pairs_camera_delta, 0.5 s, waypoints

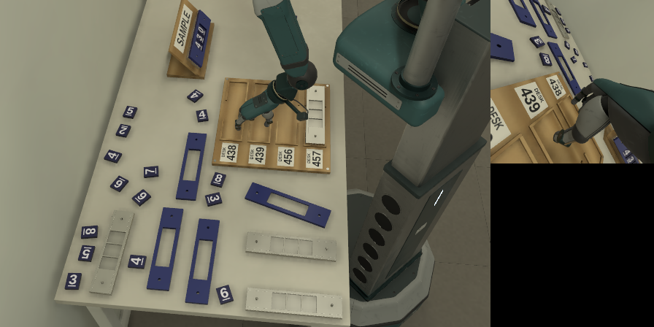R 21 -108 1483, -6 40 91, -98 15 -12, 44, tips 16 6 125, 15 87 126, 6 44 74. Base. Camera 1989, 0 -58 -81

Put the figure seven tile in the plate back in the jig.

position x=-192 y=+69 z=-46 rotation rx=-8.2 ry=+2.0 rz=+0.2 grip=-1 thumb thumb_x=+0 thumb_y=+0 thumb_z=+0 index index_x=+0 index_y=+1 index_z=+0 middle middle_x=+0 middle_y=+0 middle_z=-1 | base forward=+0 left=+0 turn_left=+0.0
